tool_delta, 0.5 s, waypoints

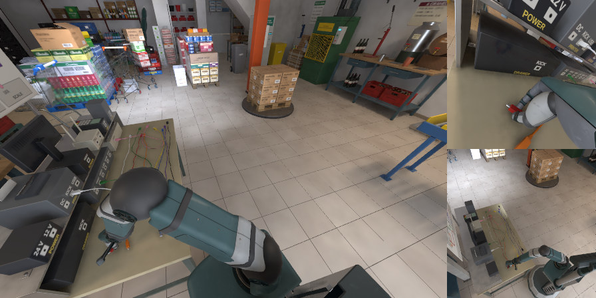R -479 751 199, -9 98 -17, -90 -1 43, 0, tips 15 37 124, 16 59 125, 7 45 63. Base. Head -28 42. Camera 766, 0 67 74, 100 0 0

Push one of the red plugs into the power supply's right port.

R499507501491527530500t502511496i501490496m500500499
